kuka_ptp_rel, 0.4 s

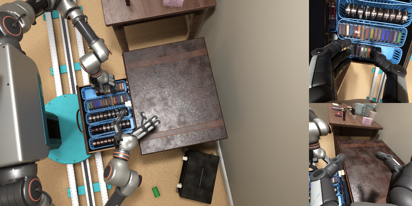R joints 8 44 -24 128 -97 38 -144, 434 -68 473, 40 89 -22, 89 -33 30, 64, tips 0 -42 145, 23 102 129, 0 40 147, -23 102 130. L joints 24 48 -66 121 -137 67 -112, 307 133 165, 9 -30 -95, -100 -6 -7, 39, tips 0 29 145, 23 -28 147, 0 -28 147, -23 -28 147. Torso joints 545. Camera 498 -198 1504, 3 15 -99, 98 -19 0

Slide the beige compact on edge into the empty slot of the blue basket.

R: PTP_REL {A1 0.04, A2 -0.03, A3 -0.03, A4 0.05, A5 -0.14, A6 0.03, A7 0.14}
R: GRIP(64.2)
L: PTP_REL {A1 -0.80, A2 3.66, A3 0.65, A4 0.26, A5 3.27, A6 -5.43, A7 -2.63}
L: GRIP(39.8)
